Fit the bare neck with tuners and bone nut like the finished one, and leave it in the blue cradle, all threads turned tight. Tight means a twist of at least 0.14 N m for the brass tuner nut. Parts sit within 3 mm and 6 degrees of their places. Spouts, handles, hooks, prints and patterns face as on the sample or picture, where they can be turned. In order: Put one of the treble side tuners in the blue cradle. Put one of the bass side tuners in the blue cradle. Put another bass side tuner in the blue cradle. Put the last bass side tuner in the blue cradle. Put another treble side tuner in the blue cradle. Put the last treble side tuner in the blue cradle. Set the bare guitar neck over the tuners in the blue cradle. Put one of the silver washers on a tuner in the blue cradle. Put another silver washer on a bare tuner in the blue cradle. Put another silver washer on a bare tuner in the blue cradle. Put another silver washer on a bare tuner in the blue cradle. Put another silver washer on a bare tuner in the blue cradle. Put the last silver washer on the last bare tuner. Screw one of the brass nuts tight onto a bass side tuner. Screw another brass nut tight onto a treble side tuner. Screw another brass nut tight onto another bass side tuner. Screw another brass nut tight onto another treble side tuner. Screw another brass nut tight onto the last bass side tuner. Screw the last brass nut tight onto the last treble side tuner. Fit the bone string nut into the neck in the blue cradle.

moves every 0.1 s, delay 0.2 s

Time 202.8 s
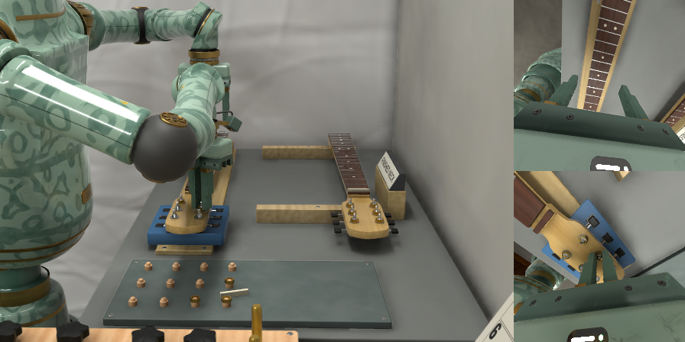C517 R472608546500600500586500450012e466560474 L470586627500600501600500496075e426537684

R500500500500500500508
R500500500500500500500
hold
R499499500500496500500
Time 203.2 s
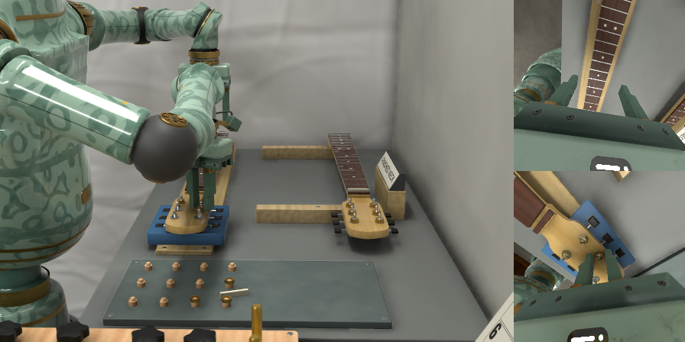C517 R472608546500600500587500450020e466560474 L470586627500600501600500496075e426537684

R500499500500477500500
R500499500500455500500
R500499500500444500500
R499500500500442500500
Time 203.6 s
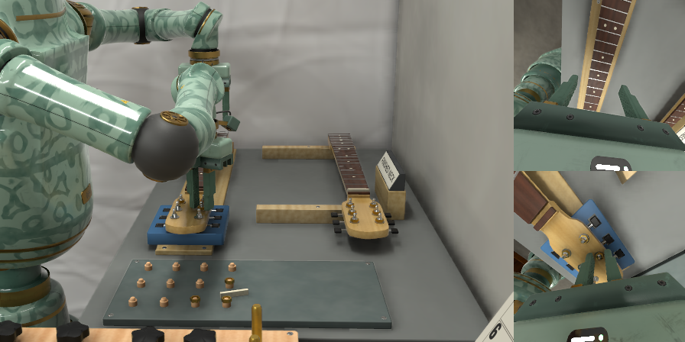C517 R472608546500600500592500461020e466559474 L470586627500600501600500496075e426537684

R499500500500442500500
R500499500500442500500
R500499499499442500500
R500499499499442500500
